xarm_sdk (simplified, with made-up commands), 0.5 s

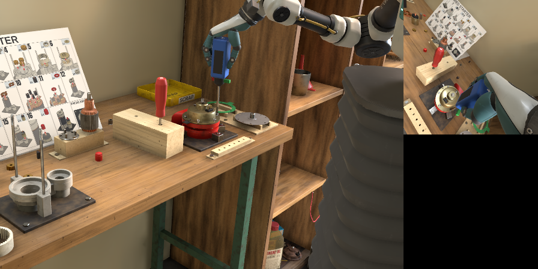R 420 -377 211, 2 2 -100, 98 -20 2, 36, tips 17 21 124, 22 72 125, 4 72 125, -13 68 121, -28 69 109. Base. Camera 351 975 557, 7 -92 -38, -99 -11 7
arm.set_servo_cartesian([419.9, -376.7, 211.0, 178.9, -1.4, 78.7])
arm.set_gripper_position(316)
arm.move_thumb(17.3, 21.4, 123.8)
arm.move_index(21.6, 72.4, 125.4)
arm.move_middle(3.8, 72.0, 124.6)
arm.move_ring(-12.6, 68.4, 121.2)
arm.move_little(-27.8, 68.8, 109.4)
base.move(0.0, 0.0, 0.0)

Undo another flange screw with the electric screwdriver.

arm.set_servo_cartesian([418.3, -378.1, 216.8, 179.2, -1.4, 78.6])
arm.set_gripper_position(185)
arm.move_thumb(18.2, 54.4, 112.8)
arm.move_index(20.4, 52.6, 120.2)
arm.move_middle(4.1, 62.5, 121.9)
arm.move_ring(-12.2, 65.2, 120.5)
arm.move_little(-27.8, 68.6, 109.4)
